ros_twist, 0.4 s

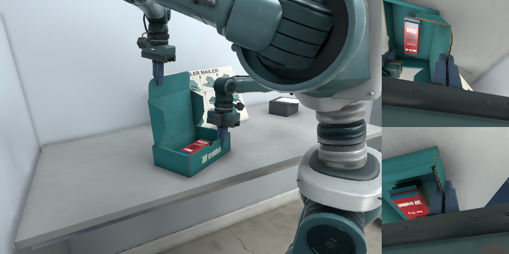R 353 -117 49, 2 13 -99, -100 9 -1, 3. L 526 -5 291, 17 -3 -99, 98 -9 17, 2. Base. Camera -53 646 421, 54 -77 -33, -83 -56 -7

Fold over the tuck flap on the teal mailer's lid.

right_twist: {linear: {x: 0.000, y: 0.000, z: 0.000}, angular: {x: 0.00, y: 0.00, z: 0.00}}
right_gripper: {position: 0.000}
left_twist: {linear: {x: -0.011, y: 0.002, z: -0.012}, angular: {x: -0.08, y: -0.62, z: -0.01}}
left_gripper: {position: 0.000}
cmd_vel: {linear: {x: 0.000, y: 0.000}, angular: {z: 0.000}}
